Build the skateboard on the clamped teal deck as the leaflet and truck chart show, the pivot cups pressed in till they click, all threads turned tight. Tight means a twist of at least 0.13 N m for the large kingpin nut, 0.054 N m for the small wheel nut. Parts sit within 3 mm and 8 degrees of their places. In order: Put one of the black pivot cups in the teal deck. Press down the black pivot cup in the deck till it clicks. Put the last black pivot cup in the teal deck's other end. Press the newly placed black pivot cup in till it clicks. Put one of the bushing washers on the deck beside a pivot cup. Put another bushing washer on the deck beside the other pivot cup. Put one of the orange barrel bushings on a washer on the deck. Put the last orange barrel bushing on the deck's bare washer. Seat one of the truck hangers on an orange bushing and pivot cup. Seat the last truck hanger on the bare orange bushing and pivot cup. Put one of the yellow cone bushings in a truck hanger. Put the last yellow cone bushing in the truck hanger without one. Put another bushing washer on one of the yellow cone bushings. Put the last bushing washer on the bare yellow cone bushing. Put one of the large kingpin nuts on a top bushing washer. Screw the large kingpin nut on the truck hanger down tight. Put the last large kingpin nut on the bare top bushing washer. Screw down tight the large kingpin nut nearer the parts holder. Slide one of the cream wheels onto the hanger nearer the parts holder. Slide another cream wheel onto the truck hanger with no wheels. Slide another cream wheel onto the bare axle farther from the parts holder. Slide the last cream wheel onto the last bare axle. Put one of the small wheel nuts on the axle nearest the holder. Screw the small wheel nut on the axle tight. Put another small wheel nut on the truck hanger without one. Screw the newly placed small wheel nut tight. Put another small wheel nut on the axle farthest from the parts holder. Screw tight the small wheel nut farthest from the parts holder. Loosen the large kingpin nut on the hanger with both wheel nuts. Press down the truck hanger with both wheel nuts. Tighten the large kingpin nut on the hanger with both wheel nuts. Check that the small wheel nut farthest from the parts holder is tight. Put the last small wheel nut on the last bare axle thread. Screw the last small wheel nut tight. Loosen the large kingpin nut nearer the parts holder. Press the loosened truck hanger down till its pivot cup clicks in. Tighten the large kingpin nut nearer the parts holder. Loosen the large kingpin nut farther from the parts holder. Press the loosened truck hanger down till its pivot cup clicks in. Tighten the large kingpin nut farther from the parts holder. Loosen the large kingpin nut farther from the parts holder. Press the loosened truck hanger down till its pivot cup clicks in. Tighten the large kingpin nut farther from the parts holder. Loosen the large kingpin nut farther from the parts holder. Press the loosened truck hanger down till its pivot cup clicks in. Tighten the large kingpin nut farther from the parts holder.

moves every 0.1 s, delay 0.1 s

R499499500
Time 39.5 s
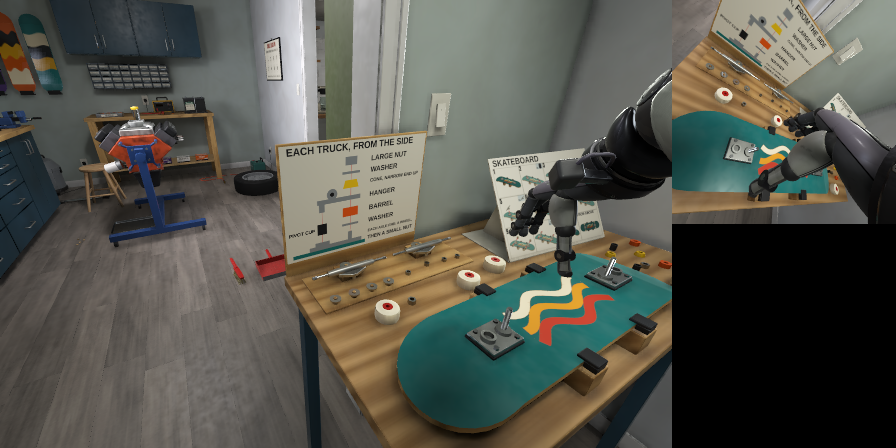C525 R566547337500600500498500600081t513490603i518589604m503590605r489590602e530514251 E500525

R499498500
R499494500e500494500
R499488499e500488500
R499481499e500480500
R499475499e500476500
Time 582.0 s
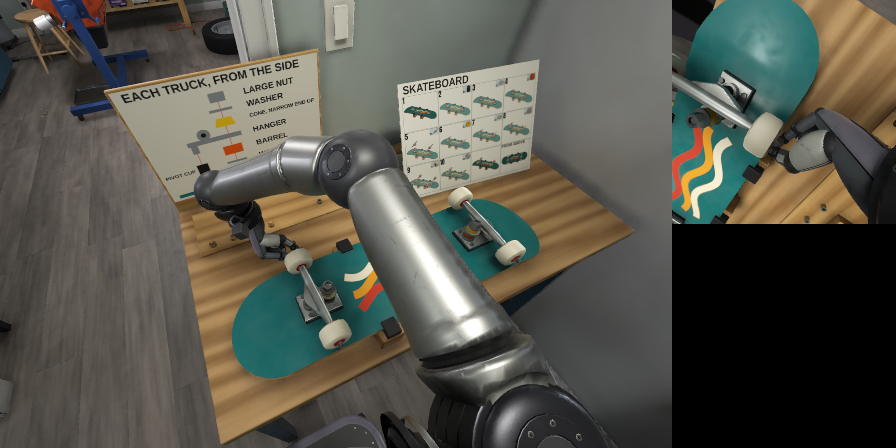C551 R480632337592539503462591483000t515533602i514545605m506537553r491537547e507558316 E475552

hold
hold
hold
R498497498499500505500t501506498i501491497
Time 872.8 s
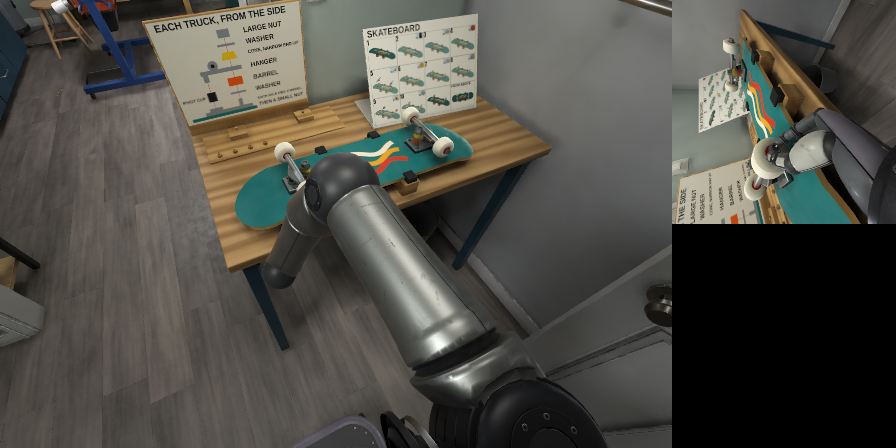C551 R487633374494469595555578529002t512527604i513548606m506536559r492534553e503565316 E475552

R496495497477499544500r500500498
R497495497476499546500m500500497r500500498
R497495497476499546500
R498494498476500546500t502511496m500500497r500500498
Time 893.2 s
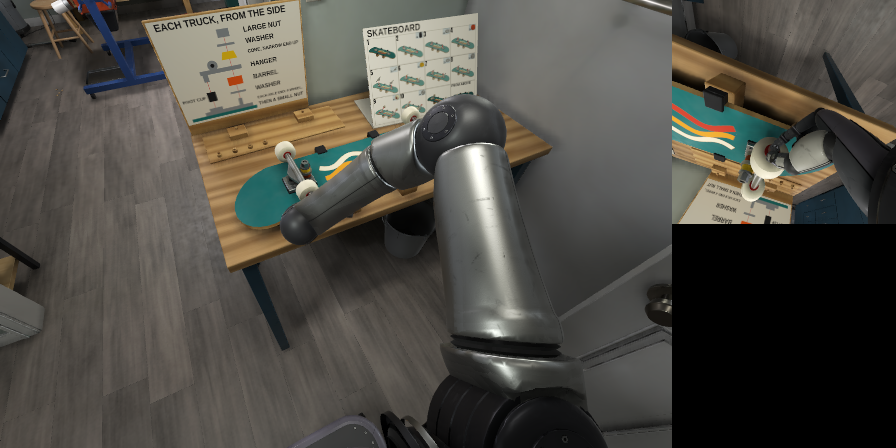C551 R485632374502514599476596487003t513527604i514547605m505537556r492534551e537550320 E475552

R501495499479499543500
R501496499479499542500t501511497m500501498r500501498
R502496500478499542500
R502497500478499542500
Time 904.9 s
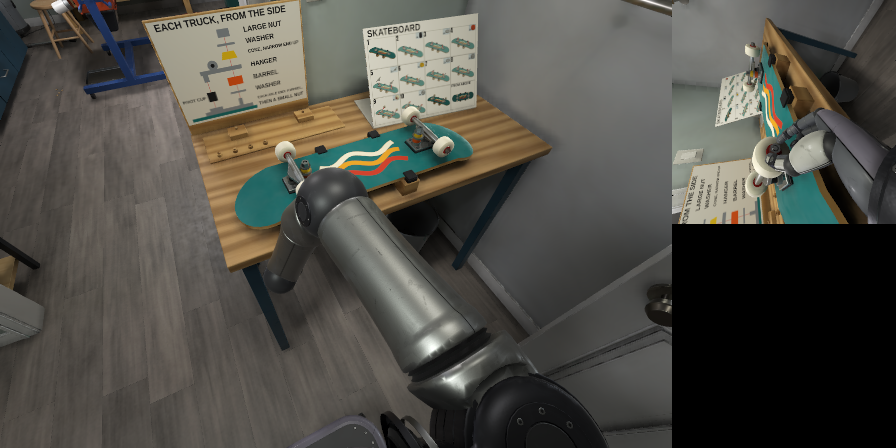C551 R486633374487460591569562537009t512524604i513555605m505537562r491534555e500570314 E475552

R500499499499500502500t500504500i500495500
R500499499499500502500t500504500i500495500
R500499499498500504500t500499500i500495500
R499498500493500513500t501505499i501496499
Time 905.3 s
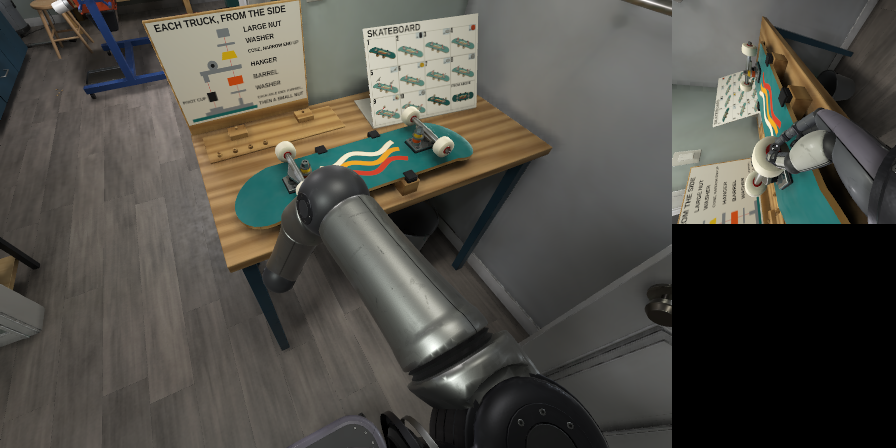C551 R486633374488461592568564536004t512527605i513550606m505537562r491534555e500569315 E475552

R497497500488500524500t501513496i502489496m500500498r500500498
R497496499482500534500t502521492i503484492m500500497
R497496498479499540500t503521492i503483492r500500497
R498496499478499543500t503521492i503482492m500500497
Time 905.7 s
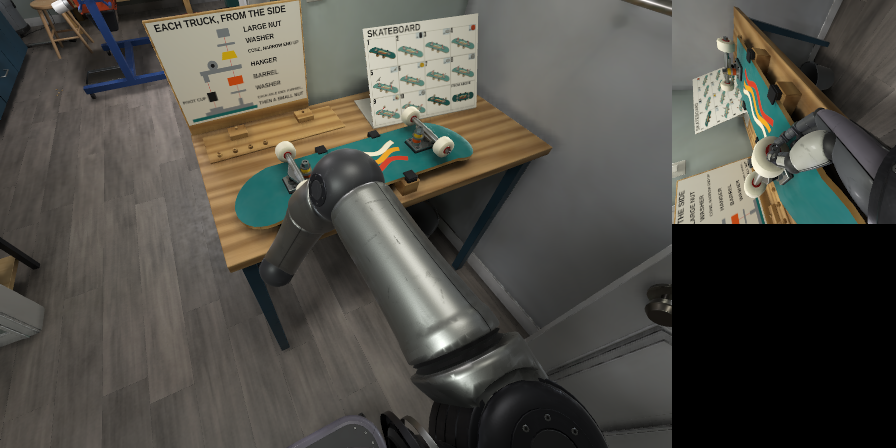C551 R486633374496471595552581527002t512528604i513548605m505537561r491534554e506562317 E475552

R498496499477499544500m500500497r500500498e557469508
R498495499477500544500r500500498
R499495499477500544500t504520492i499481491m500500497r500500498
R500496500477500544500
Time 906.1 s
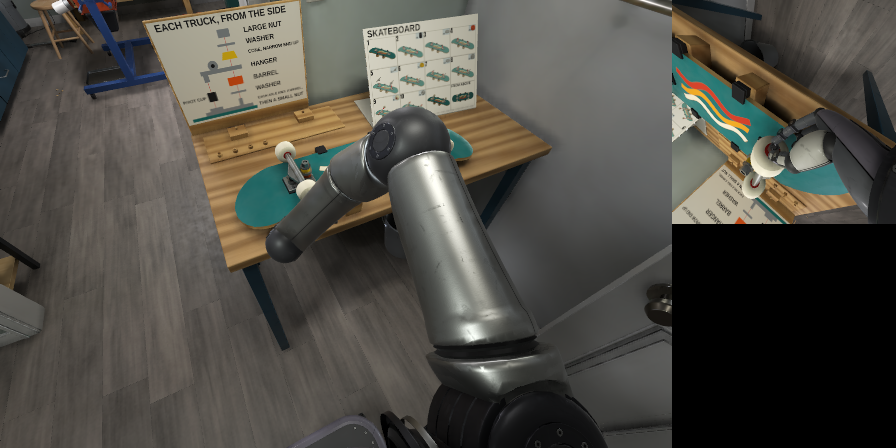C551 R485632374503496600506600504000t511530604i519548605m506537557r491534552e523552320 E475552

R501496501477499544500t508519493m500500498r500501498
R500496501477499544500t510519493m500500498r500501498
R501496501477499544500
R501496502477499544500t510520492i501482492m500501498r500501498
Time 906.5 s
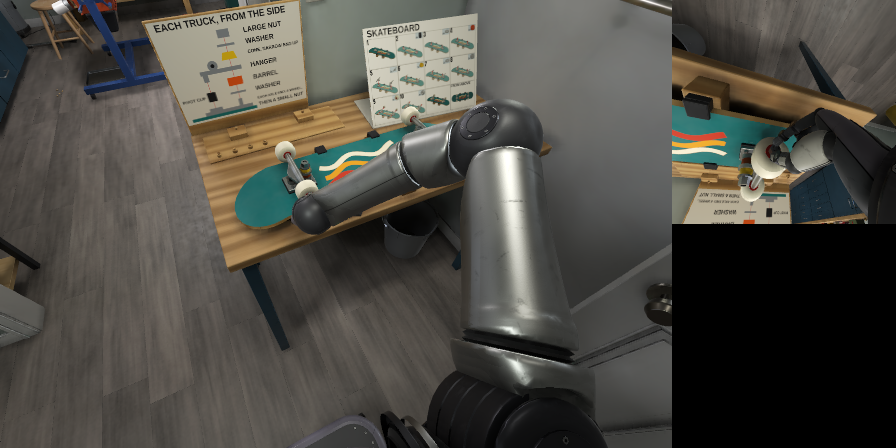C551 R485632374498524597458588478000t509530604i516548605m506537555r491535549e547551320 E475552

R502497502477499544500
R502498502477499545500
R503498501477500545500i503483493r500501499
R504499501477500545500
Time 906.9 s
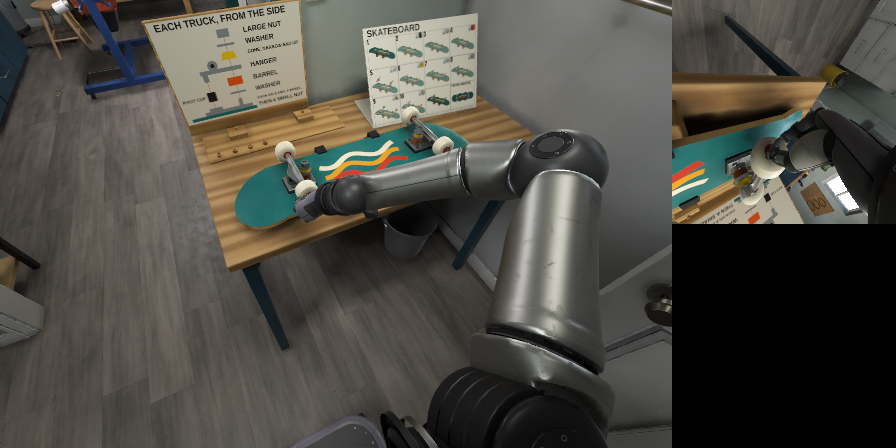C551 R485631374480544588423548459002t515528605i513548605m506538553r491536548e564558316 E475552

R504500502478500542500
R503501501484499530500
R502501500t503521492i501482492
R500501500497500506500
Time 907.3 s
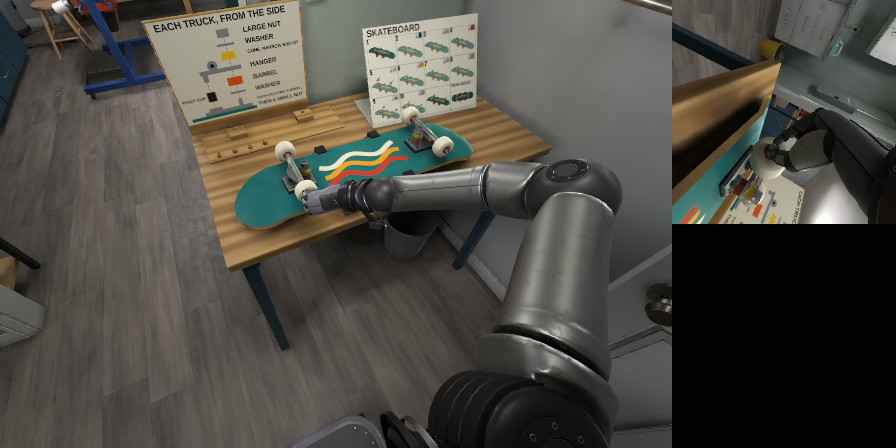C551 R485631374458550576412497453002t515529605i516548606m506538553r491536547e571566314 E475552

hold
R500502499i499480491
hold
hold
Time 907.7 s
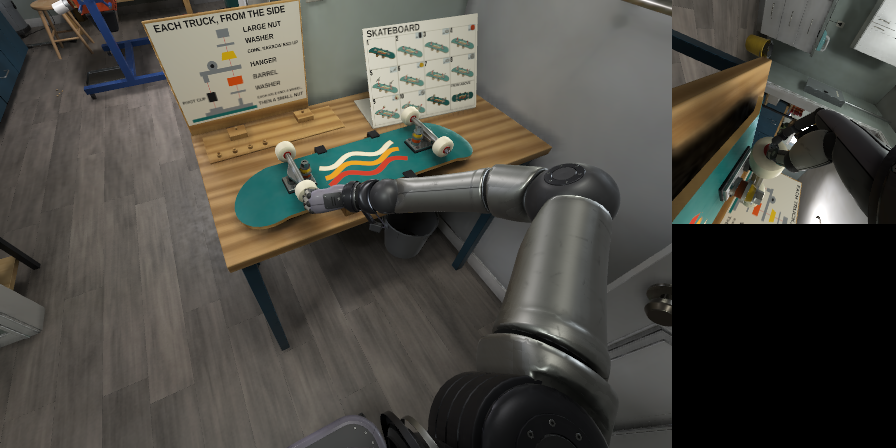C551 R486631374455549575412491453001t514529604i518548606m506538553r491536547e571567314 E475552

Rt506520492i500481491
R499501500
hold
R499500500499500502500i503482492
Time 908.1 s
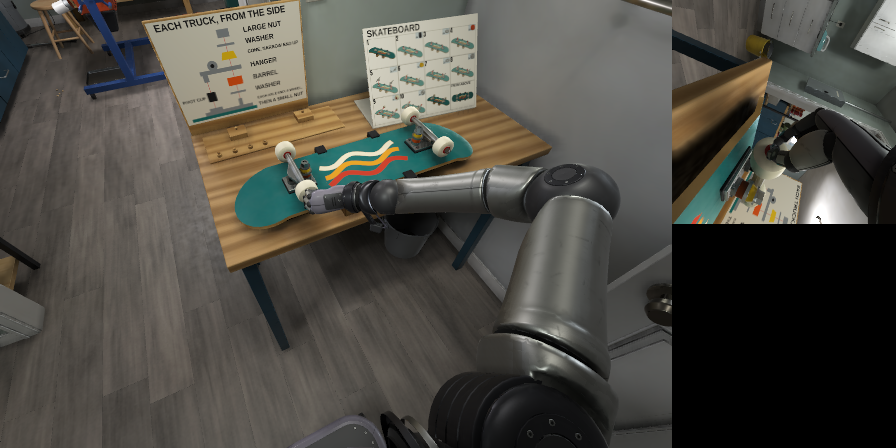C551 R486631374455549575412491453002t514529605i513548605m506538553r491536547e571567314 E475552

R500500500496500507500
R500501500493500513500
R501502500491500516500i498480490
R499499501492500517500t499511495i496491495
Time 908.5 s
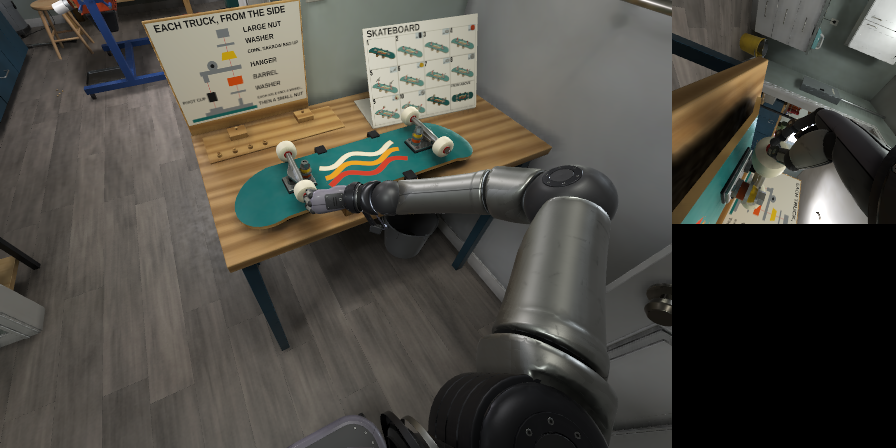C551 R486631374452549573413484454000t516535603i520542604m506538553r491536547e571568314 E475552

R499498501495500512500t499512495i497489495
R499494502498500507500t498499502i497501502m500499510r501497509
hold
Rt500501502i498499501
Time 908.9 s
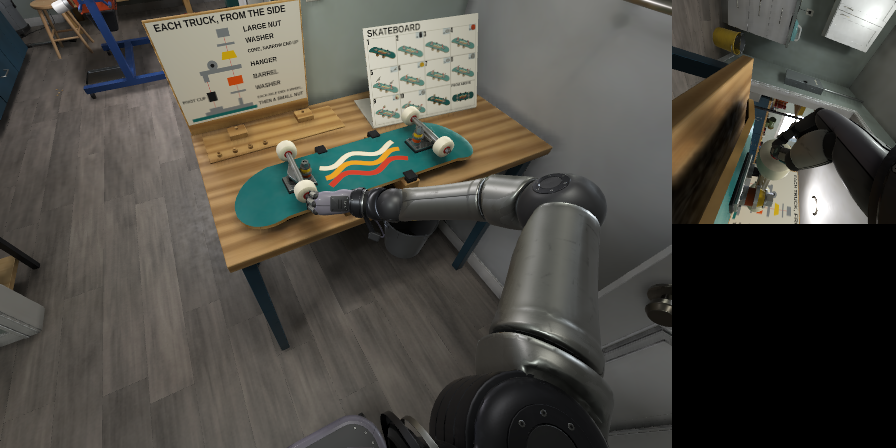C551 R486633373445548569416469455000t513535603i516542604m506537554r491536548e571571314 E475552

Rt501505498i500495497m500500502r500500502
Rt501507497i501494497m500500498r500501498
Rt501508496i501493496r500500497
Rt501510496i501493496m500500497
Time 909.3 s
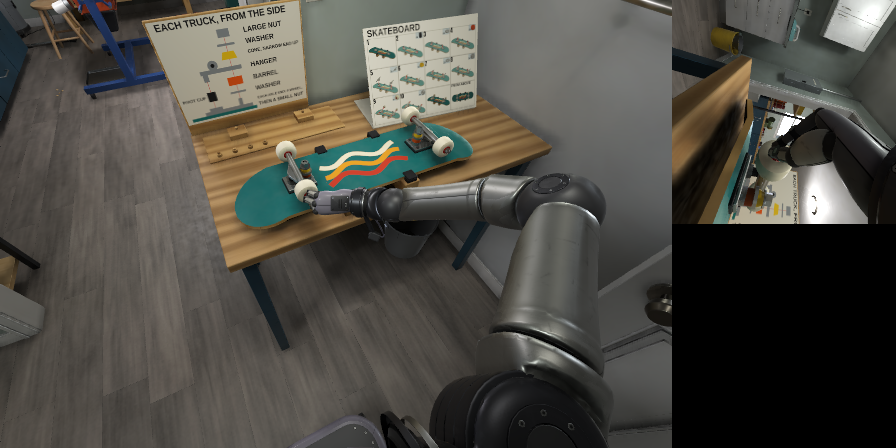C551 R486632373445548568417468455000t513533605i515542605m506537562r492534555e571571314 E475552

Rt500511496i501492496m500500497r500500498
Rt500512495i501493496r500500498
R499495502502500498500t500509496i500497498
R499495502504500494500t499500498i499506500m500500502r500500501
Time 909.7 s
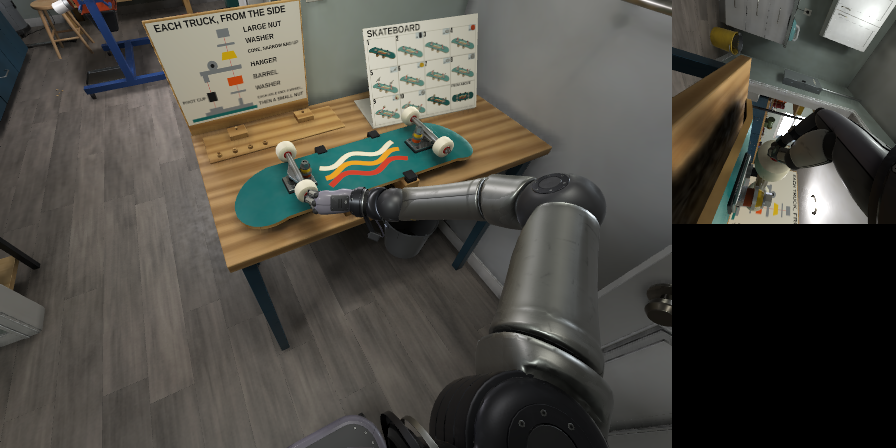C551 R486632374445548568417468455000t514533604i516541605m506537558r492534552e571571315 E475552

R499495501506500490500t498491500i498514501m500500504r500500504
R499495501508501488500t498488501i498516500
R499496501508501487500t499487501i498516499
R498498500507500488500t499493500i497513499
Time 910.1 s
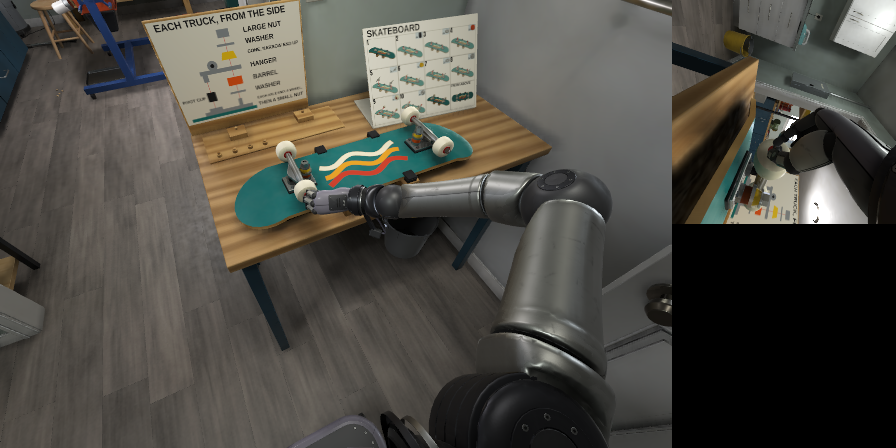C551 R486632374449549571414478454004t513527604i515550605m506536561r492534554e571569314 E475552

R498499499505500491500t500498500i498506499
R499499498i499500500
Ri500497501
R500499498500500499500
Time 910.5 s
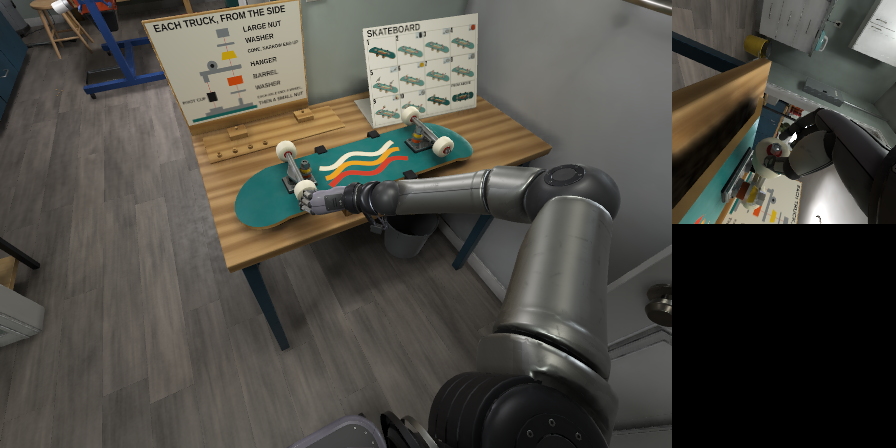C551 R486631374455549574412491453016t512521604i512561604m506537562r492534555e572567314 E475552

hold
Ri500498500
Ri500499500
hold
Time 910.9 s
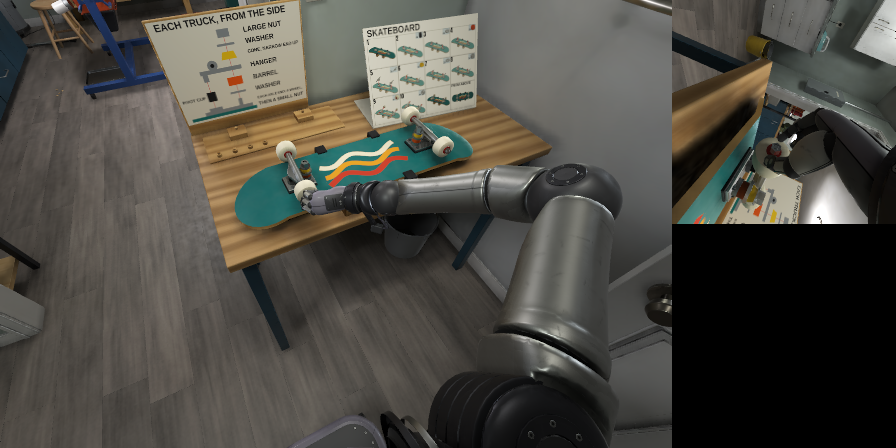C551 R486631374455550574412491453014t512521604i513558605m506537562r492534555e572567314 E475552

hold
R497500499506500489500
R494500497514500473500
R493500496522500458500
R494500496526500450500e475473509
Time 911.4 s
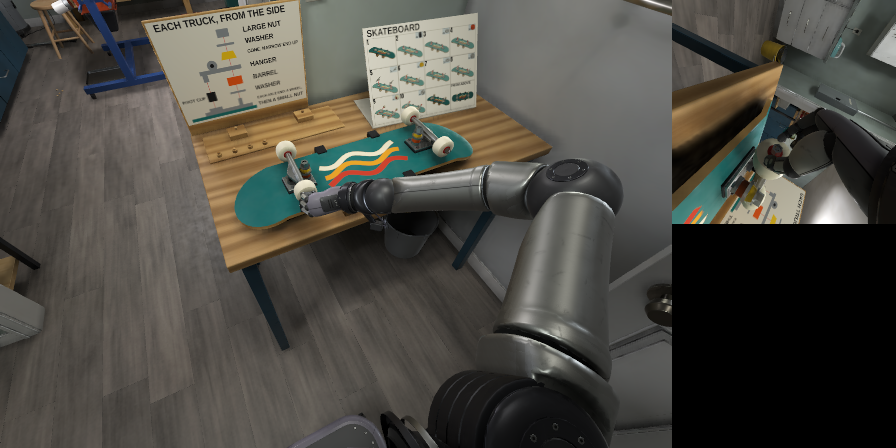C551 R485632373463550579412510453014t512521604i513558605m506537562r492534555e571565314 E475552

R496500497528500447500e462470513
R497501498529501446500e448468515
R497502498529501446500
R497502498528501446500
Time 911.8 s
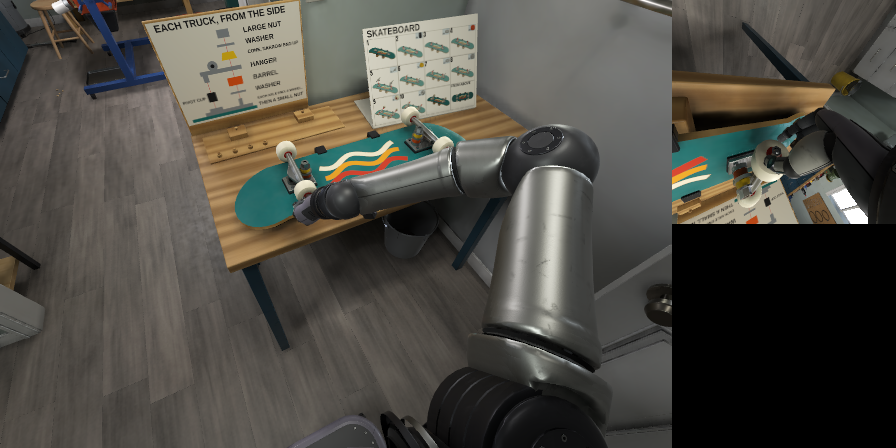C551 R485632373490536593437570466014t512521604i513558605m506537562r492534555e560556317 E475552

R498502499528501447500
R499503499528501447500
R500503499523501457500
R499502498514500473500
